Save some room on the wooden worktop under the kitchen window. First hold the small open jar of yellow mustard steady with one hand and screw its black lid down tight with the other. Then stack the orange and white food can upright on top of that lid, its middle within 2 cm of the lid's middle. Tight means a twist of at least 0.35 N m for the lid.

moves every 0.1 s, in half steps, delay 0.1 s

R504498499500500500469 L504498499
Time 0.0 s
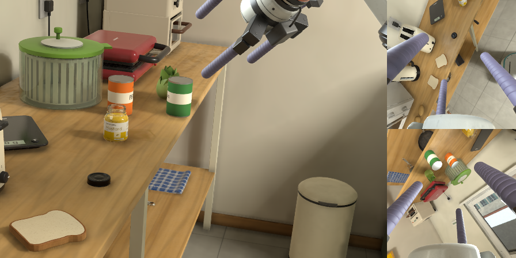C519 R550558666425565514482500402116e666585674 L515556513450567555586529543116e613507405

R496504495502498499500
R483512489503494497500
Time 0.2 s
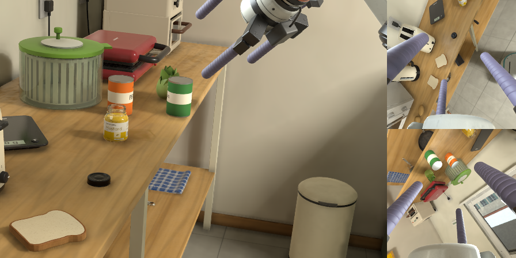C519 R549559666425565514482501402102e666585674 L516556513450567555586529543116e613507405

R463526480506490493500
R440544471511484489500
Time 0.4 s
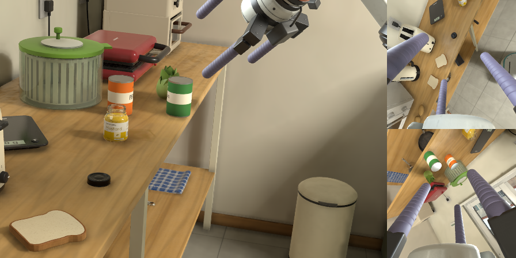C519 R545562664426566513486503401085e663584676 L516556513450567555586529543116e613507405

R423556465514478486500
R415562461513476484500
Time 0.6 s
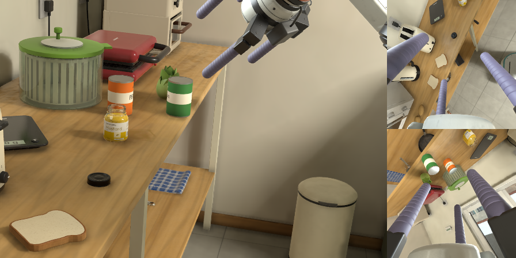C519 R537568660429570510495509401085e658580680 L516556513450567555586529543116e613507405

R414564458513474484500 L502498499
R412564458514472486500
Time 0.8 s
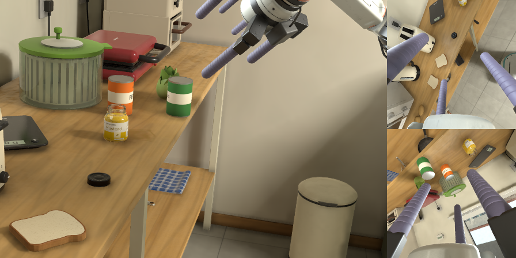C519 R527576656433574507505514401085e650575684 L515556513450567555586529543116e613507405

R412564458514472486500
R414564458514472486500
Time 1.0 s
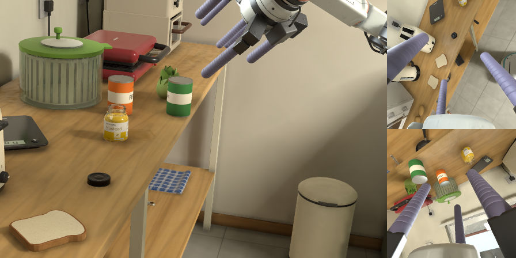C519 R516583652437577504517519403085e640570687 L515556513450567555586529543116e613507405

R414564458512472487500
R412564458510470488500
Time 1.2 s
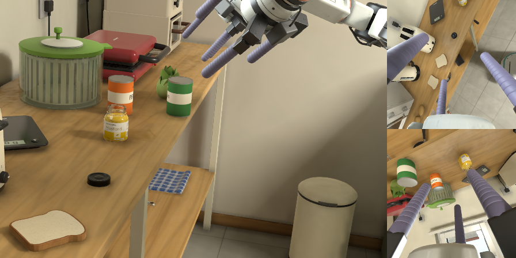C519 R507591647441581501528522407085e629565689 L515556513450567555586529543116e614507405

R412564458511470489500
R414564459509472490500
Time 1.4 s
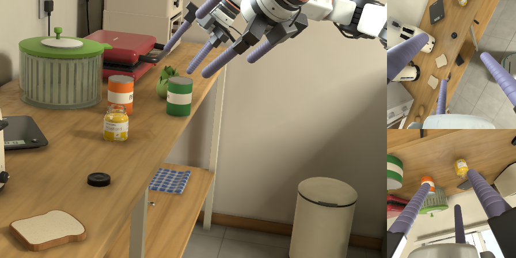C519 R496598643445584498540524411085e617561689 L515556513450567555586529543116e614507405

R423564465508476493500
R433566474505482496500
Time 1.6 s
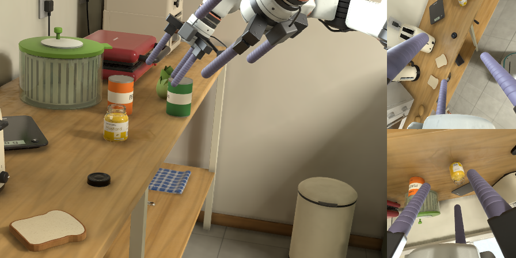C519 R487606639449586495549525416085e607557688 L515556513450567555586529543116e614507405

R446564482503490497500
R457560488
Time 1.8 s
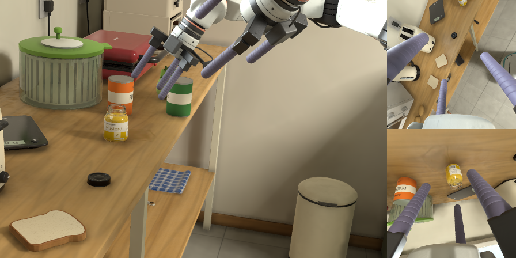C519 R481614637451587494553525419085e599555686 L515556513450567555586529543116e614507405

R470548494
R482532498
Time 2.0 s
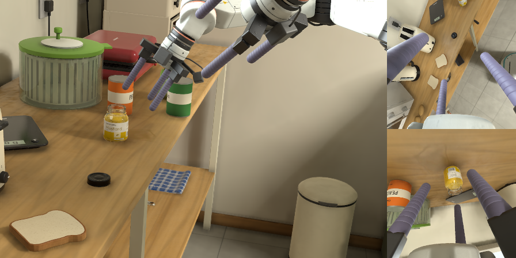C519 R477620636451587494553525419085e595554685 L515556513450567555586529543116e614507405

R491514499
hold
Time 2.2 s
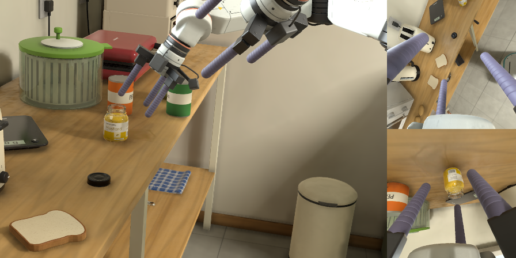C519 R476622636451587494553525419085e594554685 L515556513450567555586529543116e614507405

hold
hold
hold
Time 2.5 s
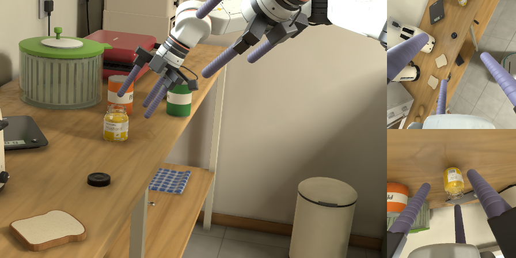C519 R476622636451587494553525419085e594554685 L515556513450567555586529543116e614507405

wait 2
R503496497
R505494496
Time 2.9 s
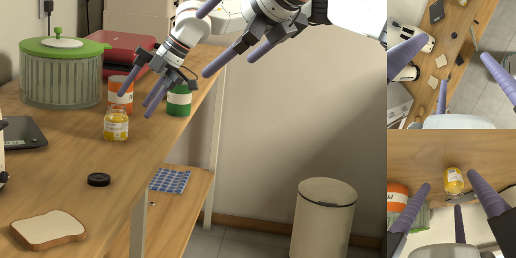C519 R476622636451587494553525419085e594554685 L515556513450567555586529543116e614507405

hold
hold
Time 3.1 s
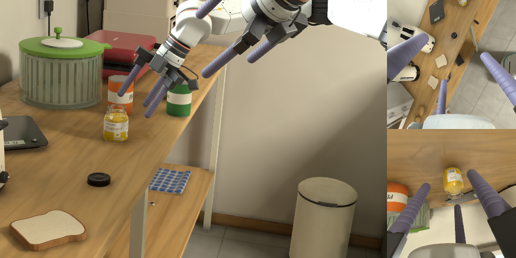C519 R476622636451587494553525419085e594554685 L515556513450567555586529543116e614507405

R502500499
R496508500
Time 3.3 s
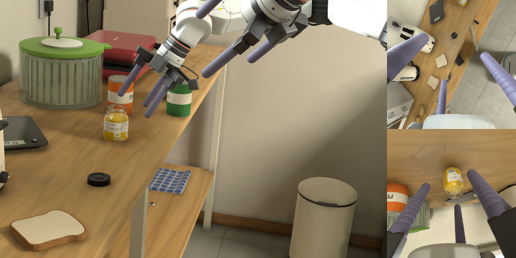C519 R476622636451587494553525419085e594554685 L515556513450567555586529543116e614507405

R489520498
R481534494
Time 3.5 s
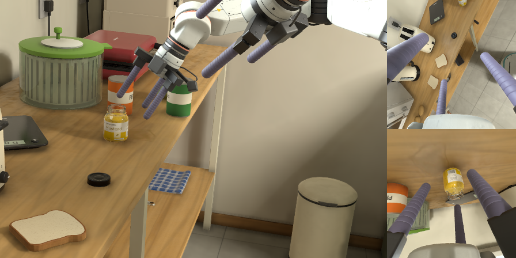C519 R474624636451587494553525419085e592553684 L515556513450567555586529543116e614507405

R474544495
R474542495
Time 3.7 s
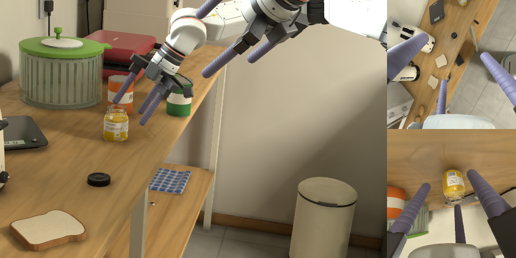C519 R471630635451587494553525419085e589553683 L515556513450567555586529543116e614507405

R482536496
R489522498e483508494
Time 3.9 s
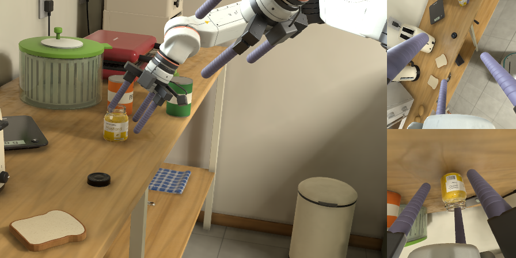C519 R469634635451587494553525419085e585553681 L515556513450567555586529543116e614507405

R496510500
R499500498
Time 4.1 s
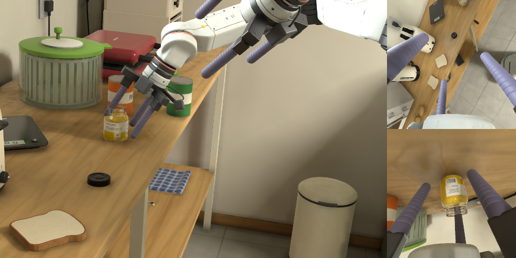C519 R468636635451587494553525419085e585554681 L515556513450567555586529543116e614508405

hold
hold
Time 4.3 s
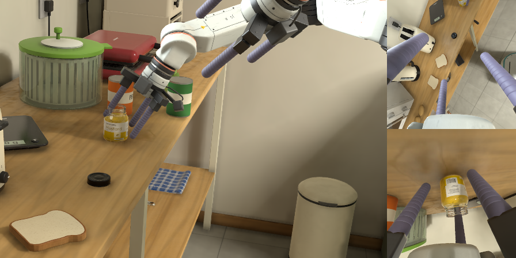C519 R468636635451587494553525419085e584554681 L515556513450567555586529543116e614508405

R502498499
R502498499500498500475
hold
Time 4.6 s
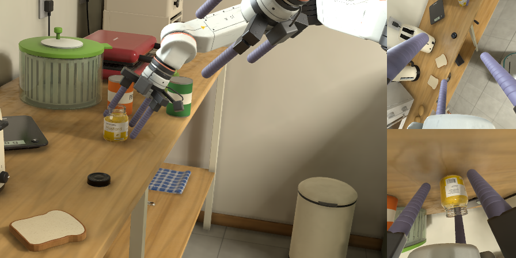C519 R468636635451587494553525419085e584554681 L515556513450567555586529543116e614508405

R501496497
hold
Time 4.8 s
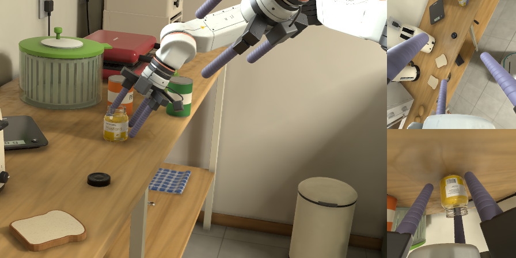C519 R468636635451587494554525419070e584554681 L515556513450567555586529543116e614508405

hold
R502496499
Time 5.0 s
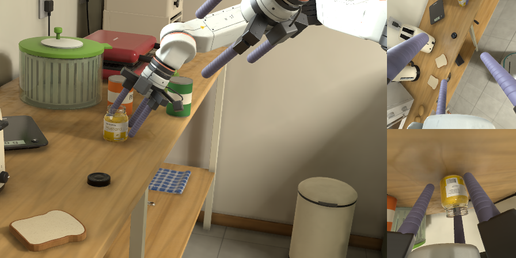C519 R467636635451587494554525419069e584554681 L515556513450567555586529543116e614508405

hold
R502490495
R504482488
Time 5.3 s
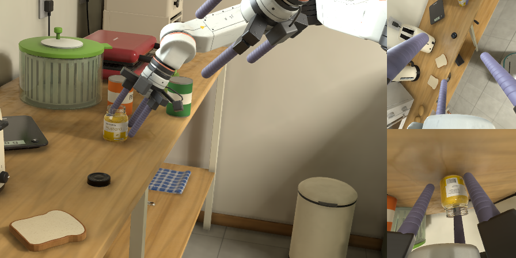C519 R468636635451587494554525419069e584554681 L515556513450567555586529543116e614508405

R507474472
R512474451
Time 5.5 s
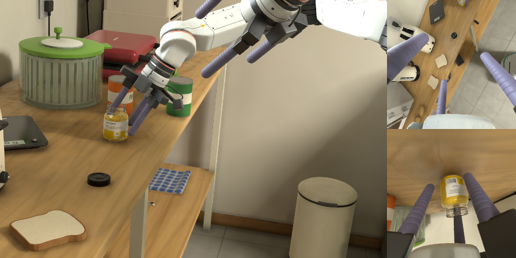C519 R468634632451587494554524419069e584554681 L515556513450567555586529543116e614508405

R515478430
R518488416
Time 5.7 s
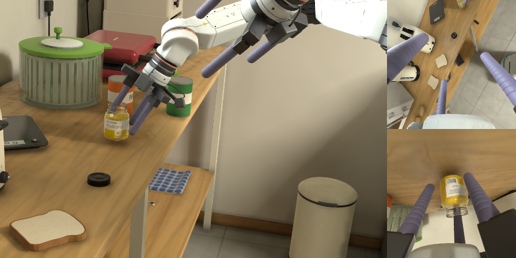C519 R469632625451587494554525419069e582553680 L515556513450567555586529543116e614508405

R521496413
R520498411
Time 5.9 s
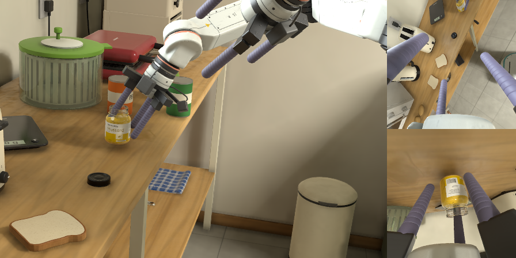C519 R471632615451587494554525419069e578552678 L515556513450567555586529543116e614508405

R519498418e459500475
R518504427
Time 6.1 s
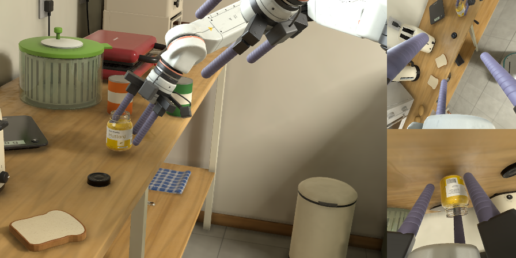C519 R473632606451587494554525419069e574552675 L515556513450567555586529543116e614507405

R513514448499500503500
R508518469
